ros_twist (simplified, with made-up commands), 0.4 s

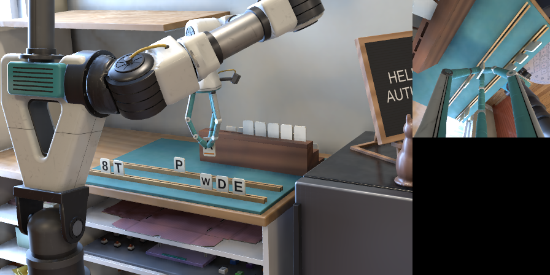R 521 -109 112, 0 0 -100, -100 -6 0, 0, tips 0 -8 199, 4 4 199, -4 4 199. Base. Camera -1032 -938 615, 85 46 -27, 46 -89 -5

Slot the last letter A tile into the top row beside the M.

twist: {linear: {x: 0.100, y: -0.007, z: 0.061}, angular: {x: 0.00, y: 0.00, z: 1.88}}
gripper: {position: 0.017}
thumb: {thumb_x: 0.000, thumb_y: 0.000, thumb_z: 0.000}
index: {index_x: 0.000, index_y: 0.000, index_z: 0.000}
middle: {middle_x: 0.000, middle_y: 0.000, middle_z: 0.000}
cmd_vel: {linear: {x: 0.000, y: 0.000}, angular: {z: 0.000}}
